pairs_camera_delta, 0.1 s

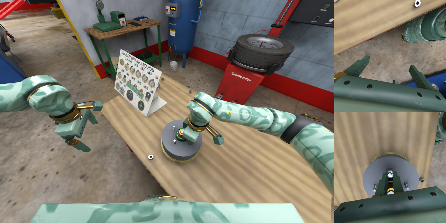R 103 122 481, 0 64 76, -60 61 -51, 14. L -302 91 439, 0 64 77, 16 76 -63, 110. Base. Head 0 50. Camera 584, 0 -64 -77

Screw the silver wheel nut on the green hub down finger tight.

R: position x=+0 y=-1 z=-2 rotation rx=+0.0 ry=-16.9 rz=-19.9 | L: position x=+0 y=+0 z=+0
